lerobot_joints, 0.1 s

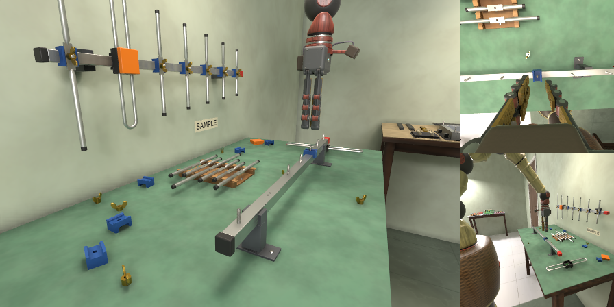R joints -12 22 27 88 0 42 19, 612 126 162, 0 0 -100, -11 -99 0, 34. Torso joints 266. Base. Camera 547 823 246, 39 -89 -26, -92 -40 0
{"j1.pos": -12.1, "j2.pos": 21.9, "j3.pos": 27.3, "j4.pos": 88.4, "j5.pos": 0.2, "j6.pos": 42.1, "j7.pos": 18.6, "grip.pos": 25, "t1.pos": 266.0, "forward.pos": 0.0, "left.pos": 0.0, "turn_left.pos": 0.0}

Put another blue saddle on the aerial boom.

{"j1.pos": -12.2, "j2.pos": 22.3, "j3.pos": 27.2, "j4.pos": 88.0, "j5.pos": 0.1, "j6.pos": 42.3, "j7.pos": 18.7, "grip.pos": 25, "t1.pos": 266.0, "forward.pos": 11.5, "left.pos": 15.7, "turn_left.pos": 0.0}
